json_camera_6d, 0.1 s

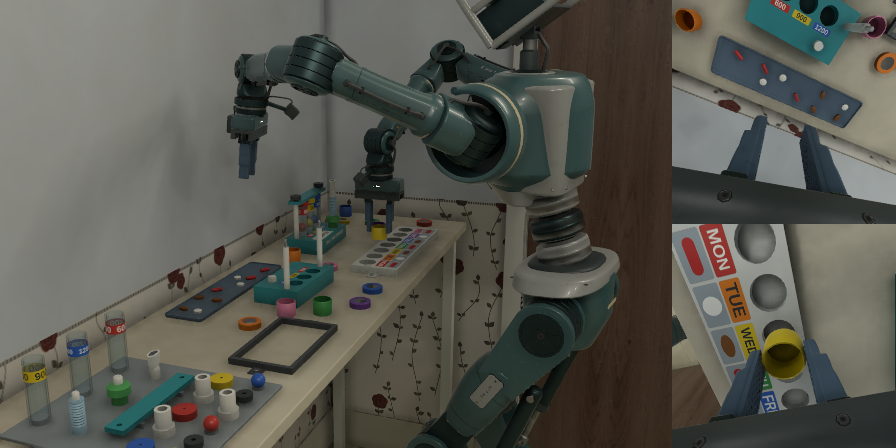R 105 8 1840, 1 97 26, -93 -8 36, 37. L -186 -111 1585, -9 96 27, -18 25 -95, 33. Base. Camera 557, -1 -97 -26
{"right": {"position": [0.105, 0.008, 1.840], "rotation": [-0.366, 0.241, -0.899, -0.930, -0.085, 0.357], "gripper": 0.037}, "left": {"position": [-0.186, -0.111, 1.585], "rotation": [0.980, 0.134, -0.147, -0.177, 0.248, -0.953], "gripper": 0.033}, "base": [0.000, 0.000, 0.000]}

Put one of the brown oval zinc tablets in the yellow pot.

{"right": {"position": [0.112, 0.013, 1.840], "rotation": [-0.371, 0.245, -0.896, -0.929, -0.079, 0.363], "gripper": 0.033}, "left": {"position": [-0.214, -0.050, 1.582], "rotation": [0.990, 0.139, 0.033, -0.003, 0.245, -0.970], "gripper": 0.032}, "base": [0.000, 0.000, 0.000]}
